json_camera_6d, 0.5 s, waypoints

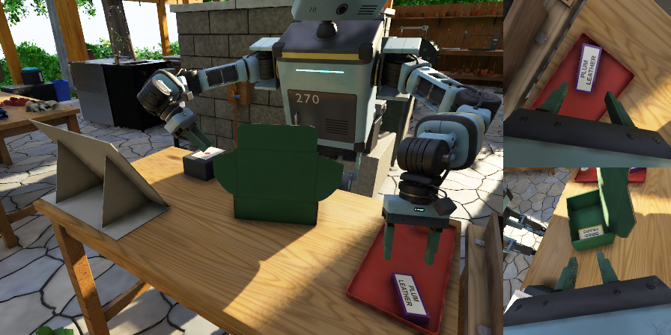R -140 -69 920, 71 69 17, -18 41 -89, 37. L 322 182 621, -4 98 18, -98 -8 19, 69. Base. Camera 511, -1 -91 -42
{"right": {"position": [-0.140, -0.069, 0.920], "rotation": [0.686, -0.599, -0.413, -0.181, 0.410, -0.894], "gripper": 0.037}, "left": {"position": [0.322, 0.182, 0.621], "rotation": [-0.202, 0.169, -0.965, -0.979, -0.078, 0.191], "gripper": 0.069}, "base": [0.000, 0.000, 0.000]}

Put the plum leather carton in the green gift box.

{"right": {"position": [-0.140, -0.068, 0.920], "rotation": [0.687, -0.602, -0.408, -0.172, 0.410, -0.896], "gripper": 0.037}, "left": {"position": [0.318, 0.203, 0.588], "rotation": [-0.194, 0.144, -0.970, -0.980, -0.069, 0.186], "gripper": 0.069}, "base": [0.000, 0.000, 0.000]}
